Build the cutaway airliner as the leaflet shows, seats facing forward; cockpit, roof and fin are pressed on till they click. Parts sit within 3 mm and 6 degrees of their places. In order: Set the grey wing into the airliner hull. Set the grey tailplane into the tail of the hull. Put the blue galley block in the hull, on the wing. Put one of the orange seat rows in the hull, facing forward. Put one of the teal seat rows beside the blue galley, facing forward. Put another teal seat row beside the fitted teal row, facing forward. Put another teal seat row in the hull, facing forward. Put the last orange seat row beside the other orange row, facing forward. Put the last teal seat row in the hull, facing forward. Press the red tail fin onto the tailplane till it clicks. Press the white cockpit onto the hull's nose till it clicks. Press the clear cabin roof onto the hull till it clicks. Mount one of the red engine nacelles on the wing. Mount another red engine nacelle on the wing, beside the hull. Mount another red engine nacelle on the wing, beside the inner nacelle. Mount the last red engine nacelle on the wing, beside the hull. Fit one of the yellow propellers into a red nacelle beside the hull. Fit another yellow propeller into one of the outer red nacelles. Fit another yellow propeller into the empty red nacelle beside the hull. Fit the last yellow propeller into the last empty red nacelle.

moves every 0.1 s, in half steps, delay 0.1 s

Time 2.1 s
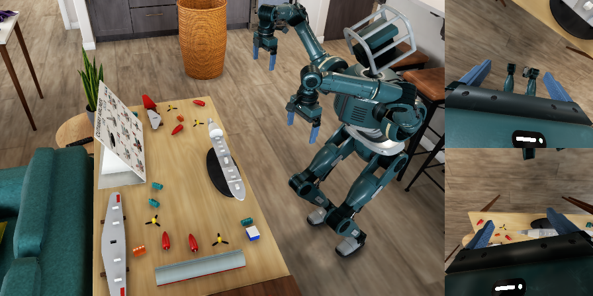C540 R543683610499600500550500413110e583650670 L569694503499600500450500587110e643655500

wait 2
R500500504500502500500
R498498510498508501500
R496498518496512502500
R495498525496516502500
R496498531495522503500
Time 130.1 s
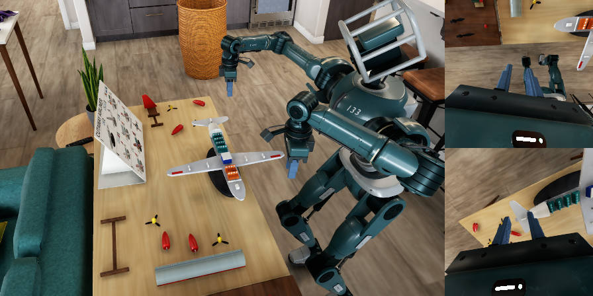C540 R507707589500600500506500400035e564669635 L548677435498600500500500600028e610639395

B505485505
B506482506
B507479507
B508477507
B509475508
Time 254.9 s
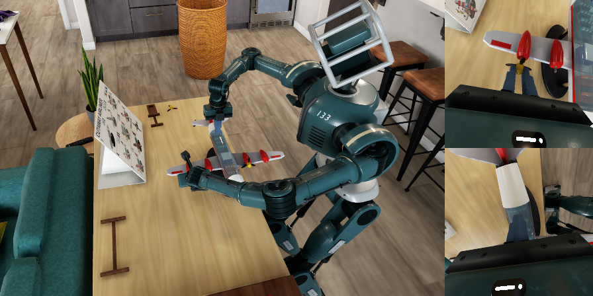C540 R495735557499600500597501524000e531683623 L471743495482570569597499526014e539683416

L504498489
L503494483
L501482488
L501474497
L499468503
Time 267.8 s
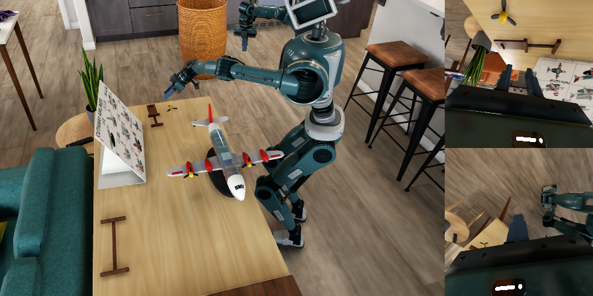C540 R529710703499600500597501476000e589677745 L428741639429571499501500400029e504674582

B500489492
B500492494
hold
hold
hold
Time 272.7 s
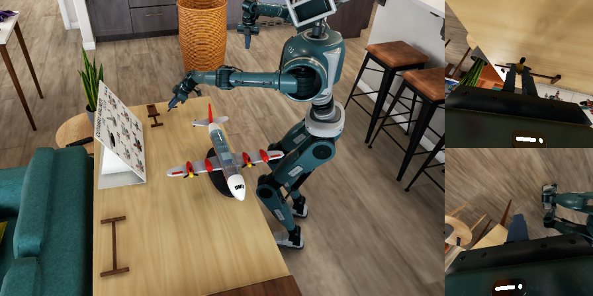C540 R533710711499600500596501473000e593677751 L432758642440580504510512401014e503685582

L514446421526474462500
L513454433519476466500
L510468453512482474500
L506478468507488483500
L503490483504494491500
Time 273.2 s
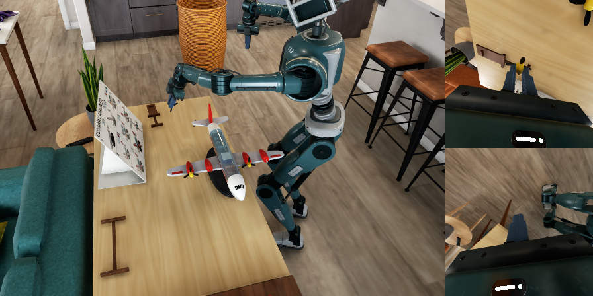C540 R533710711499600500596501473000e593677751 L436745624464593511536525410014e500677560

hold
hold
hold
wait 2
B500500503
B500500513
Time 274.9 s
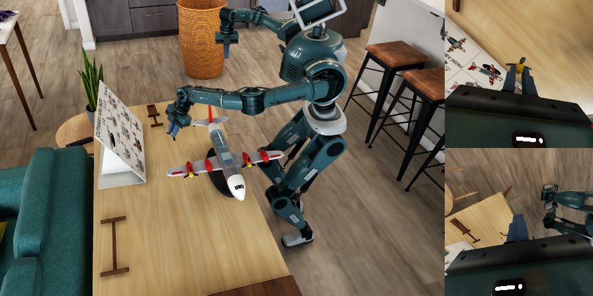C540 R503710679499600500599501511000e544677738 L446744560465594499569525433014e530677525

B500498546
B500499534
B500499519
hold
hold
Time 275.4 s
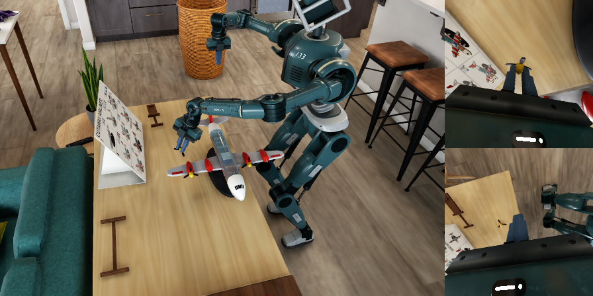C540 R494710663499600500597501526000e526677728 L457744537466594494579525444014e545677516

hold
hold
hold
R501504479 L510486488509494500500
R501508457 L521472476520488499500
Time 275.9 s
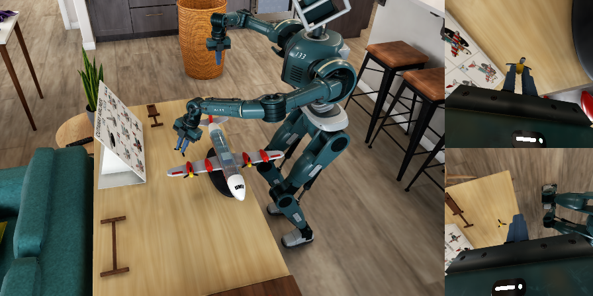C540 R494710664499600499597501526000e526677728 L457744538466594494579525444014e544677516

R500514428 L536460452536478495500
R500518411 L548456440547472492500
R500522394e436492422 L560454427556468487500
R501524387e439486414 L564456423559464484500
R501522387e444494407 L567460419561464478500
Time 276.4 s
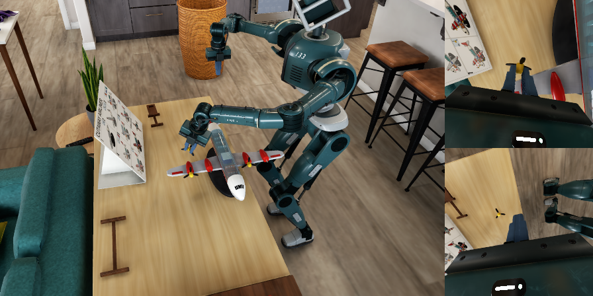C540 R494714642500600500597501526000e514677715 L469733524470593522590535476014e557677501

R501524387e450504402 L568464418561464474500
R499524388 L570478417561466469500
R499522388 L568488418559468466500
R499522388 L558514433549476468500
R499524388499500498500 L542532450537484475500
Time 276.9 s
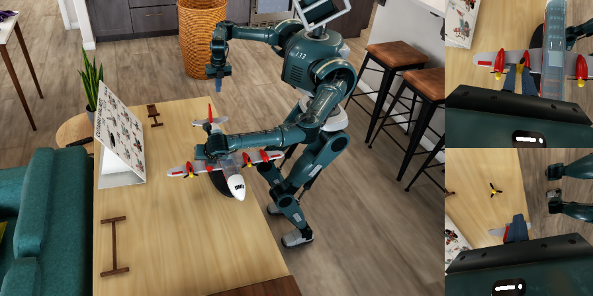C540 R495720613500600500597500526000e502677689 L487727502478577560597512520014e570681493

R501524387 L524536472519492484500
R501524387 L510528488507496492500
R500522390 L502518499
R500522390 L500512500
R499522386 L500506500
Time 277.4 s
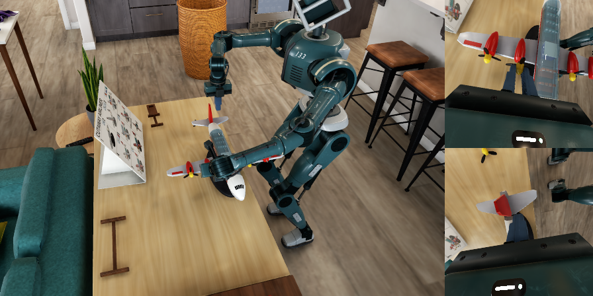C540 R495727584501600500597499526000e500679661 L491734497482570569596499526014e567687495

R498522389
R500520402
R500518420 L500500500
R498516447
R499518471
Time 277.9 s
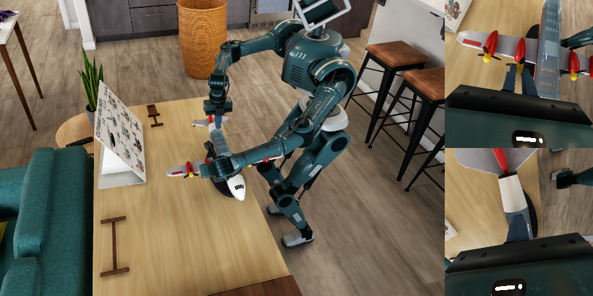C540 R495732561500600500597500526000e509680634 L491734497482571568597500526014e567687495

R499518489
R498518496
R497516499
R498518501
R498522501
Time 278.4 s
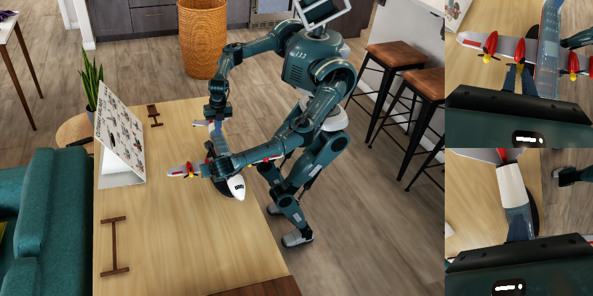C540 R495735557500600500597500526000e511681630 L491734497482571568597500526014e567687495

R498524501
hold
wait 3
L495504498
hold
hold
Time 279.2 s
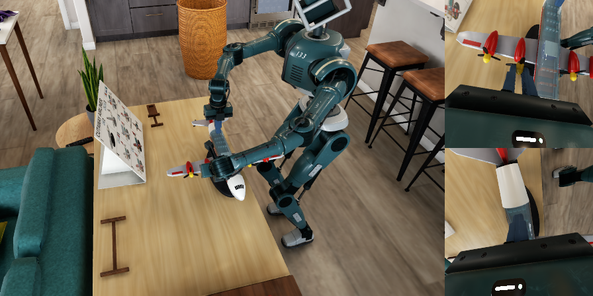C540 R495735557499600500597501526000e511681630 L491734498482571568597500526014e567687495

hold
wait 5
L497514499502500499500
L497524499503500501500
L497534499
L496534497
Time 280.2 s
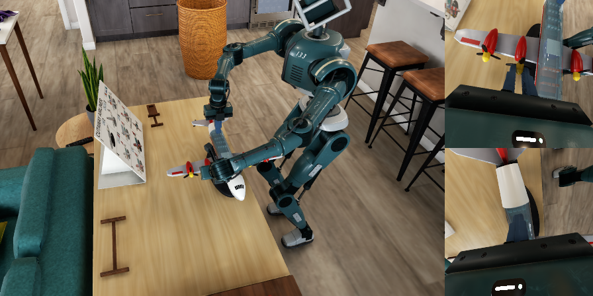C540 R495735557499600500597501526000e511681630 L491737498481570569597500526014e566688496

L496530500
L496522502
L497516504
L497508504
L496504504
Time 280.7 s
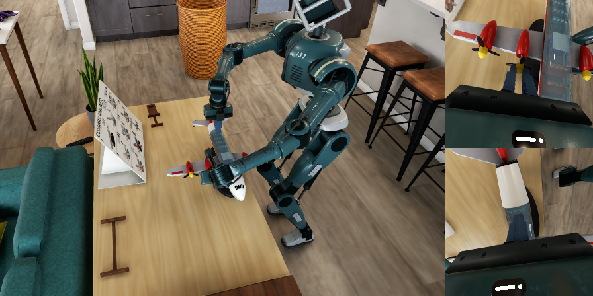C540 R495735557499600500597501526000e511681630 L491743498481570569597500526014e564691498

L497502504
L496502502
L496502500
L496502502e499492498
L499502503
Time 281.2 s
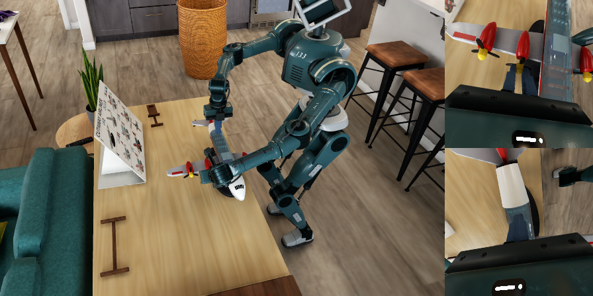C540 R495735557499600500597501526000e511681630 L490743499481570569597500526014e565692497

hold
L497504499
L495504503
L495504507
L497502508
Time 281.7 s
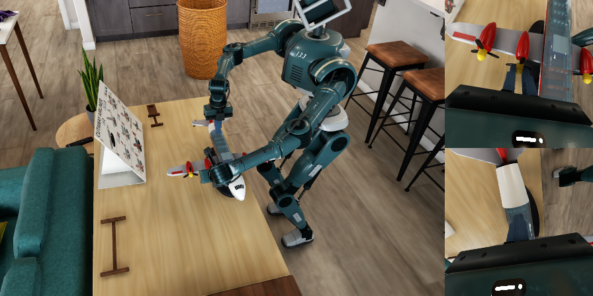C540 R495735557499600500597501526000e511681630 L490743500481570569596500526014e565691497

L496502509
L495502512
L493504513
hold
hold
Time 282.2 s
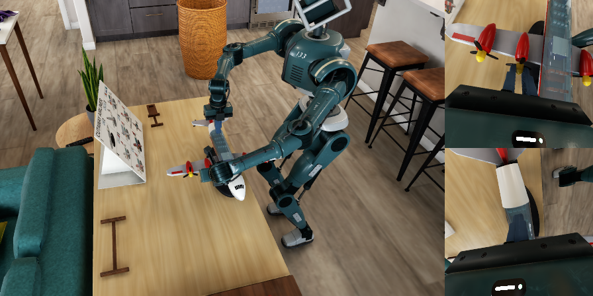C540 R495735557499600500597501526000e511681630 L490742501481570569596500527014e566690496

L493504513
L493504517
L492504520
L493504522
L491504522
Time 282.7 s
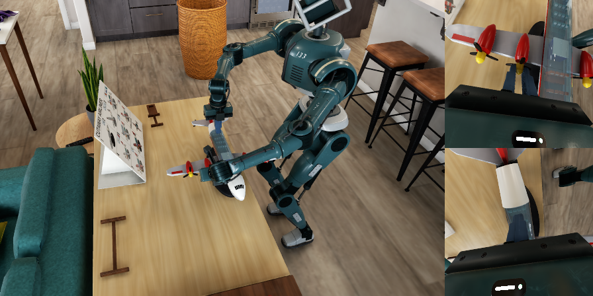C540 R495735557499600500597501526000e511681630 L490742502481570568596500527014e567690496

L493504522
L492504520
hold
hold
L494504510
L496504504
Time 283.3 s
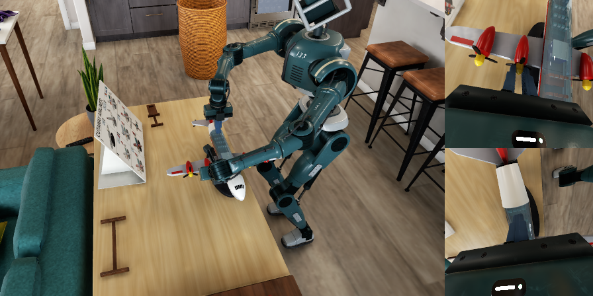C540 R495735557499600500597501526000e511681630 L490742503481570568596500527014e567690496

L497504499
L498504496
R498524501
L498502496
hold
hold
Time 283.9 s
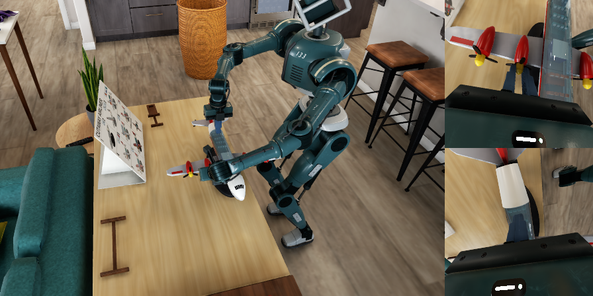C540 R495735557499600500597501526000e511681630 L490743503481570569597500526014e566691496

hold
L497504499500500500511
hold
hold
hold
R500506500 L503492487
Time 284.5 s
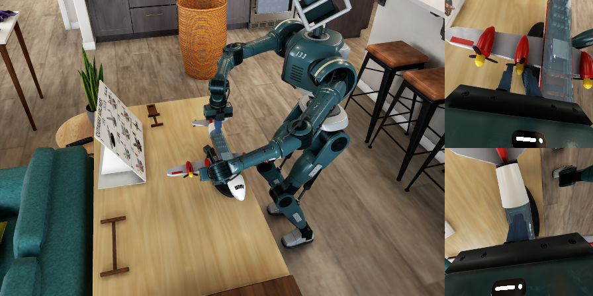C540 R495735557499600500597501526000e511681630 L490743502481570569597500526025e566691496

R500470500 L506472468
R500448513500500500500 L506454472501502502500
R501452538 L503446505498504505500
R499474570 L496446545495510512500
R498484593 L491446574489518523500e544472471
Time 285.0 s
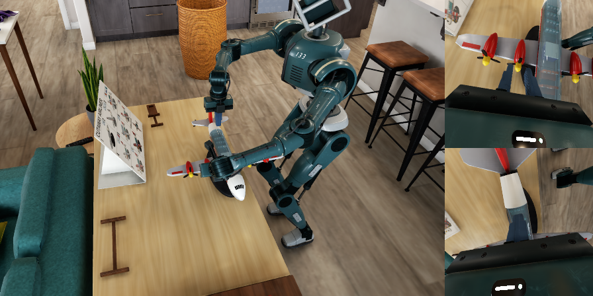C540 R495727562499600500597501526000e509678634 L491733500481570569597503524025e567688495

R497486605 L487450594486524534504e541472475
R498488611 L485460604482530540500
R498490611 L482470606480532544500
R498490611 L480476607480532544500
R500490610 L481480608477534543500
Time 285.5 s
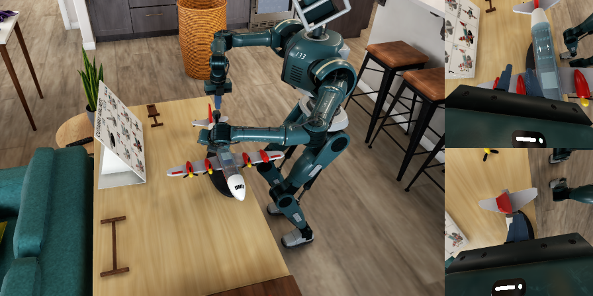C540 R494724589499600499597501526000e500678661 L486723525473573563593536498029e575683490

R500492610 L482486610474534542500e484492508
R498492611 L481488608472532543500e477488512
R496492612 L482488610470532542500e468484516
R498492611 L482490610467532541500e456488524
R498492611 L481492608466532540500e452482529
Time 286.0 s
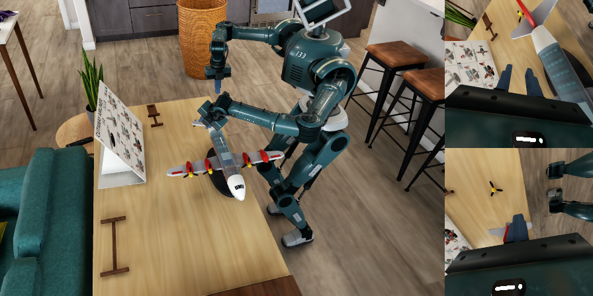C540 R494721617499600499597501526000e502678689 L481719553463576553568562460029e571680492

R497490609 L481494608465530538500
R500492610 L481496608463530537500
R498494611 L481498608460528536500
R497494609 L482504606459526534500
R498494602502502499500 L482508606456526533500
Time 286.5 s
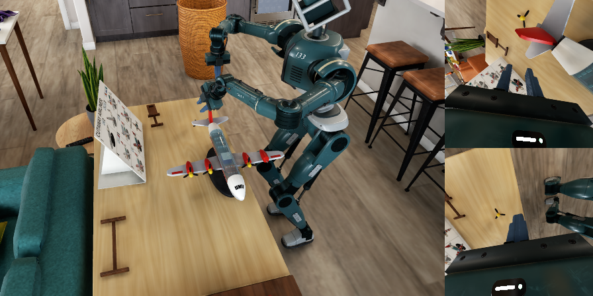C540 R493719646499600499597501526000e514678715 L476718582450577539531558425029e555675503

R500494588 L483516603455524532500e431472593
R499496568 L482526601453522531500
R499498547 L482540597453522526500
R499500530 L483558587455518523500
L485576573458514519500
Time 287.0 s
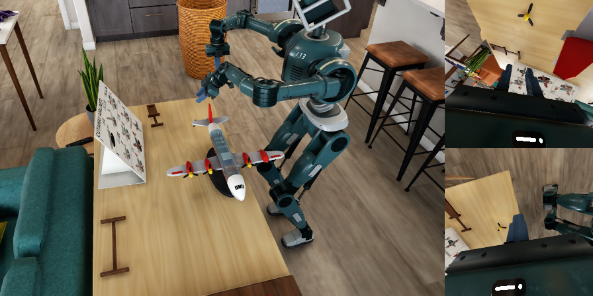C540 R493718665500600500597500525000e527678729 L471724608436575519502526403029e538670528

L487592554467512514500
L487600536476508510500
L490602521483504506500
L494590510491502505500
L496570502496502502500
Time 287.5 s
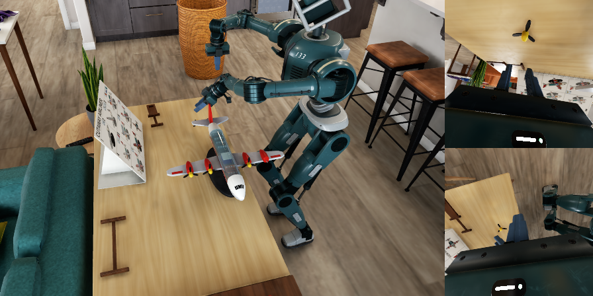C540 R493718666500600500597500525000e528678730 L467748619430571506493501400029e531680550

L497546499
L499528498
L500514500
L500506500
hold
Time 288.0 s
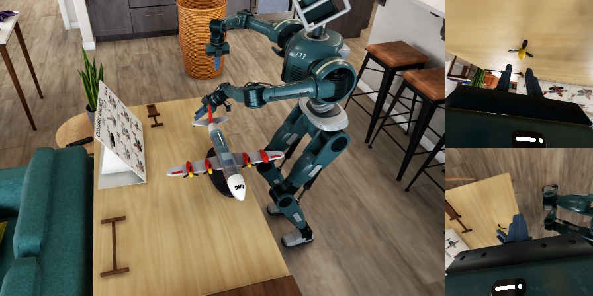C540 R493718666500600500597500525000e528678730 L467758619430571506492500400029e532687553

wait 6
L503498501
hold
hold
hold
L500510500
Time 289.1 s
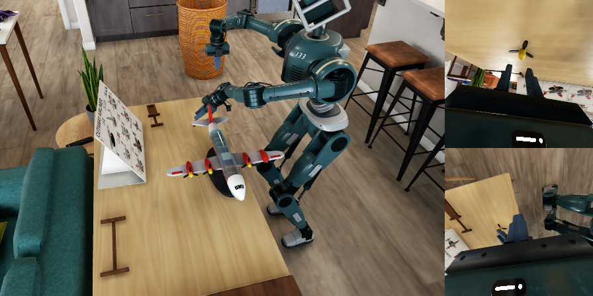C540 R493718666500600500597500525000e528678730 L467758619430571506492500400029e532687553

L500522500498498501500
L501534502
L501538502
L500530500
L500514500
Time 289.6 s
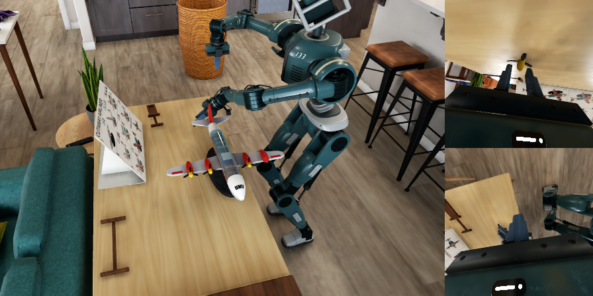C540 R493718666500600500597500525000e528678730 L467765619429571504493499400029e532692555

L500504500
hold
L500500500500500500478
hold
hold
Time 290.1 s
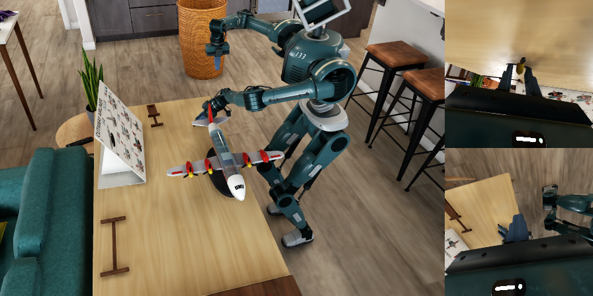C540 R493718666500600500597500525000e528678730 L467765619429571505493499400025e532693556

hold
hold
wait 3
L505480502
L514458502502500499500e495468489
L526432498505500497500e494450474
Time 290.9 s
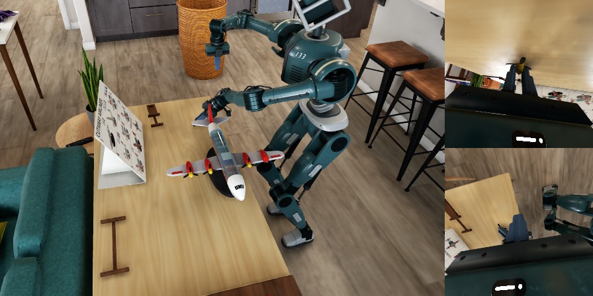C540 R493718666500600500597500525000e528678730 L468764620429571505493499400013e532692555

R501500497 L537418493509498495500
R501500479 L549410482514496493500
R501502457 L559412470521496492500
R501504428 L564422454526494489500
R501506405e436498436 L568432443530490485500
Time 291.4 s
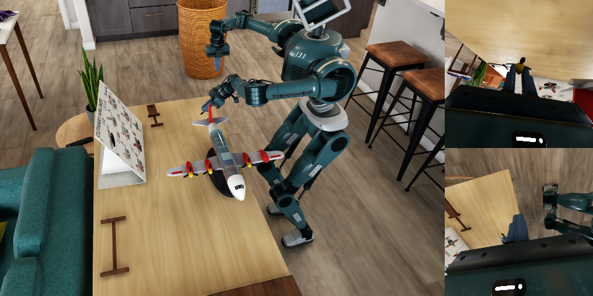C540 R493718662500600500597500525000e525678728 L478744617432573511495510401013e533679542

R500506390 L571442433537488481500
R500506386 L572452425540484477500
R504508384 L571462419541482475500
R504510384 L569468416541480475500
R502510385 L567476410542476472500e608500389
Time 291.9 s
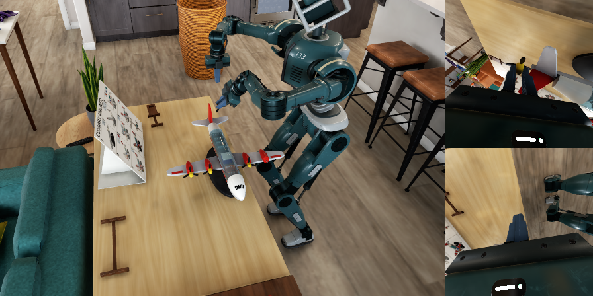C540 R494720634500600500597500525000e509678706 L497729600442577528510541409013e547675513

R502508385 L563480408542474468500
R502510385 L559486405541472466500
R502512385 L560490402540470464500
R500510386 L558494401539468462500
R500510386 L555496400538468460500
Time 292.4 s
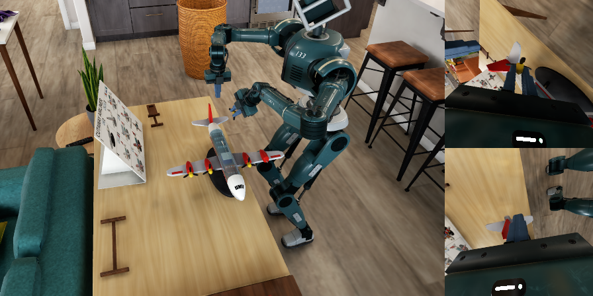C540 R494723604500600500597500525000e500678678 L513724576454577544543563435013e578676488

R502514385 L552498400536466457500
R502516385 L551502398534464456500
R500518386497500499500 L550506399533464454500
R501520387 L549508397530464453500
R502524402 L549512397529464452500
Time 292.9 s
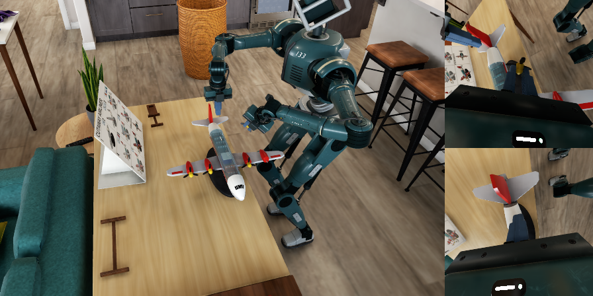C540 R495726577500600500597500525000e503678648 L526724552465576556577557471013e611677482

R501526421 L548514400527464452500
R498528452 L547518398525464452500
R497528477 L546522400523466452500
R497524495 L543528416518472460500
R497522499 L535530433513478469500
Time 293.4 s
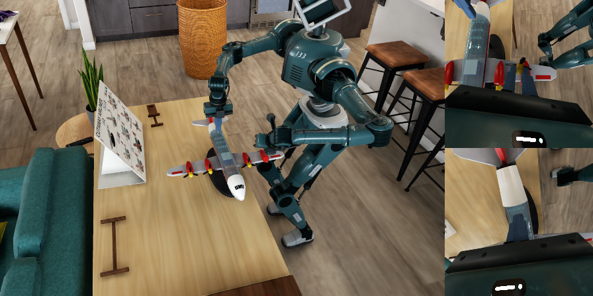C540 R495733557500600500597500525000e511680630 L540728523478571566597517514013e626677484

R500518500 L525526456507486478500
R500516500 L517518476
R500520500 L508514489500498496500
R500522500 L504508494
R500524500 L500506496
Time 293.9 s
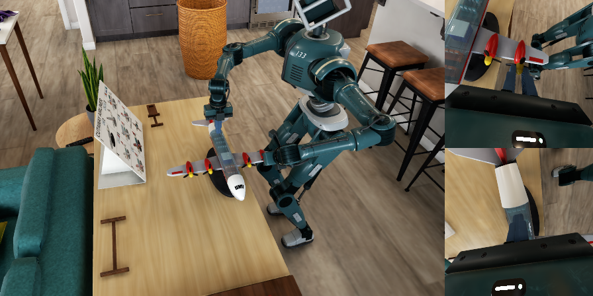C540 R495735557500600499597501525000e511681630 L546733513482570569597500526013e628677485

hold
hold
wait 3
L496502497
hold
hold
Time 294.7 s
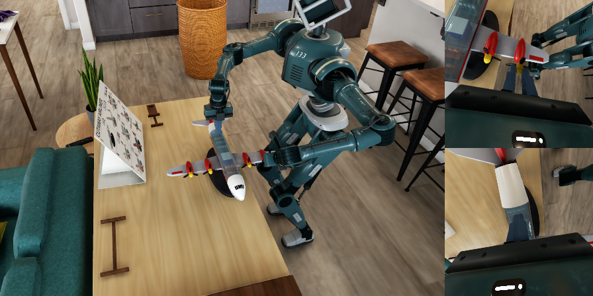C540 R495735557499600499597501525000e511681630 L547734512482570569597500526013e628677485

L497500499
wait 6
L497514499
L497526499502500499500
L497534499
L496534502
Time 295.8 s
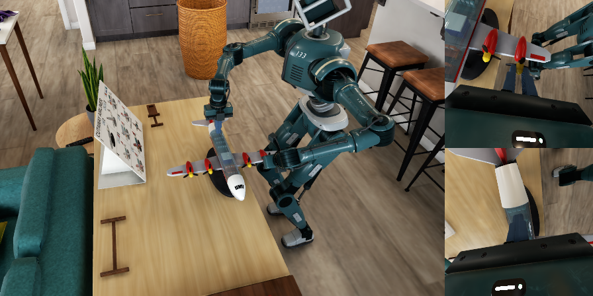C540 R495735557499600499597501525000e511681630 L546737512482570569597499526013e627677485

L497530504
L496524502
L496514502
hold
hold
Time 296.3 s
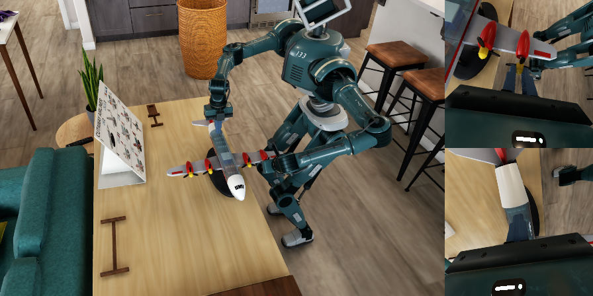C540 R495735557499600499597501525000e511681630 L546743513482570569597499526013e625678484

L497502499
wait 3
L497502499
L498502501
L497502504
L497502504
L496502504
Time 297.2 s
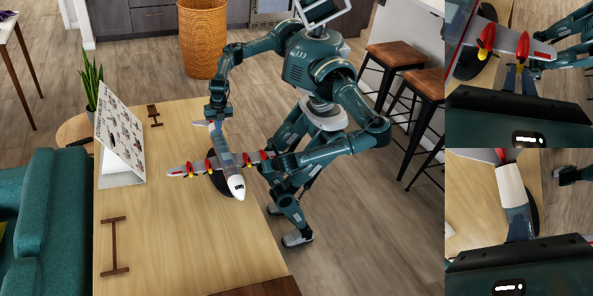C540 R495735557499600499597501525000e511681630 L546743514482570569597499526013e625678484

hold
L499502503
L498502501
L498504501
L495502503
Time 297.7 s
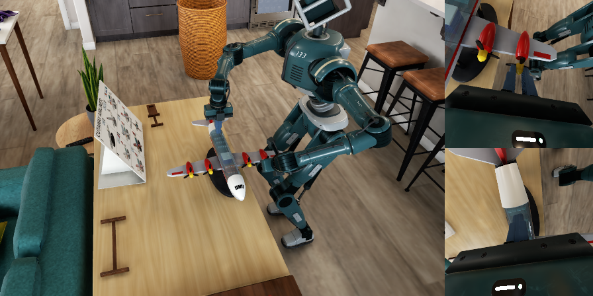C540 R495735557499600499597501525000e511681630 L546743515482570569597499526013e625678484

L496502506
L496500509
L494502510
L494502510
L495502512
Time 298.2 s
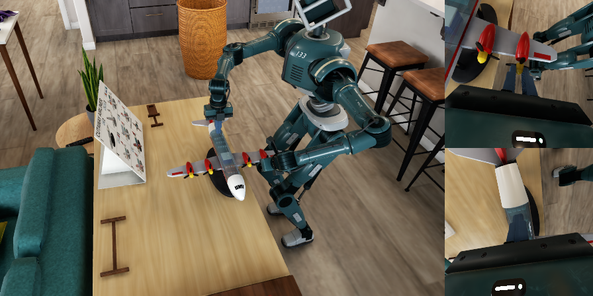C540 R495735557499600500597501525000e511681630 L545743516482570569597499526013e625678484

L495502512
hold
hold
L494502514
L494502519
L493502522
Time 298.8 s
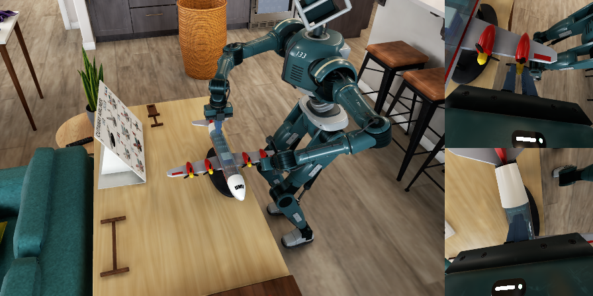C540 R495735557499600500597501525000e511681630 L545743517482570569597500526013e625678484

L492502524
L492502524
L493502522
hold
L492502520
hold
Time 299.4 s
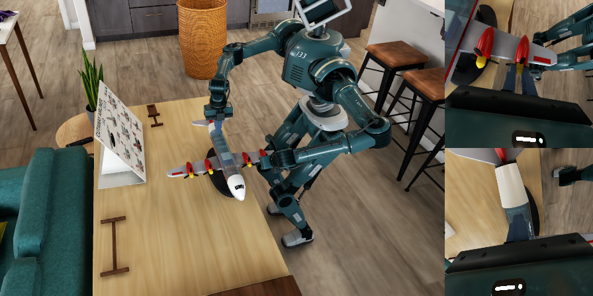C540 R495735557499600500597501525000e511681630 L545743518482571568596499526013e624678484

hold
L495502512
L497502504
L499502498
L499502494
L499502494
L499502494
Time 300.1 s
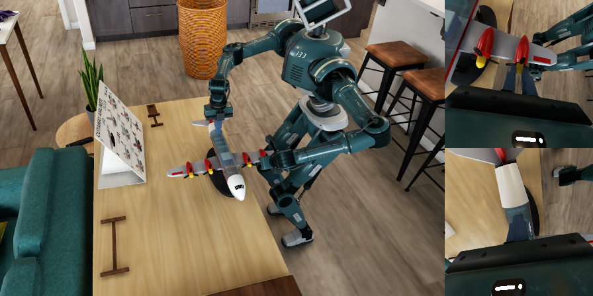C540 R495735557499600499597501525000e511681630 L545743518482570569597499526013e624678484

L498502496
hold
hold
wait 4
L499504498500500500512
hold
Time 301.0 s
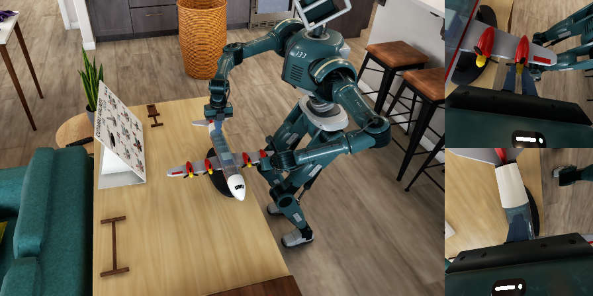C540 R495735557499600499597501525000e511681630 L545743517482570569597499526013e624678484

hold
hold
R500504500 L501490488
R500468500500500500500 L504470469
R499444512 L503458453
